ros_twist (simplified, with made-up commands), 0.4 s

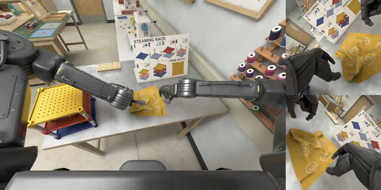R 470 -118 91, 1 0 -100, 89 46 1, 17, tips 13 19 105, 13 61 106, 5 36 63, -8 34 55, -18 33 50. L 447 65 91, 3 0 -100, -100 0 -3, 17, tips 13 -18 104, 13 -60 105, 5 -36 62, -8 -34 56, -18 -33 50. Base. Head 0 52. Camera 129 -1 561, 61 0 -79, 0 -100 0

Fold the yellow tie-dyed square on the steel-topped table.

right_twist: {linear: {x: 0.088, y: -0.011, z: 0.009}, angular: {x: 0.01, y: 0.04, z: -0.39}}
right_gripper: {position: 0.017}
right_thumb: {thumb_x: 0.000, thumb_y: 0.000, thumb_z: 0.000}
right_index: {index_x: 0.000, index_y: 0.000, index_z: 0.000}
right_middle: {middle_x: 0.000, middle_y: 0.000, middle_z: 0.000}
right_ring: {ring_x: 0.000, ring_y: 0.000, ring_z: 0.000}
right_little: {little_x: 0.000, little_y: 0.000, little_z: 0.000}
left_twist: {linear: {x: 0.049, y: 0.042, z: 0.009}, angular: {x: 0.00, y: 0.04, z: -0.01}}
left_gripper: {position: 0.017}
left_thumb: {thumb_x: 0.000, thumb_y: 0.000, thumb_z: 0.000}
left_index: {index_x: 0.000, index_y: 0.000, index_z: 0.000}
left_middle: {middle_x: 0.000, middle_y: 0.000, middle_z: 0.000}
left_ring: {ring_x: 0.000, ring_y: 0.000, ring_z: 0.000}
left_little: {little_x: 0.000, little_y: 0.000, little_z: 0.000}
cmd_vel: {linear: {x: 0.000, y: 0.000}, angular: {z: 0.000}}
head: {pan: 0.00, tilt: 0.00}
